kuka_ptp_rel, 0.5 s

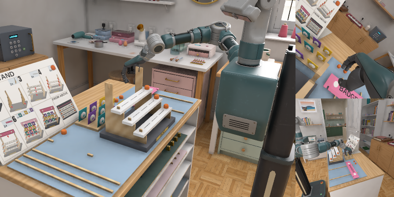R joints 115 54 -116 105 75 -52 51, 598 -183 144, 2 4 -100, 99 13 2, 30, tips 15 24 125, 23 70 125, 6 69 125, -10 40 66, -22 39 59. Torso joints 621. Base. Camera -57 938 624, 41 -82 -40, -89 -46 4

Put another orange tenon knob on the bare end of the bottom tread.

PTP_REL {A1 -9.04, A2 -5.04, A3 3.73, A4 -18.31, A5 23.09, A6 7.60, A7 -43.33}
GRIP(30.6)
SET_torso({t1 -1.1})
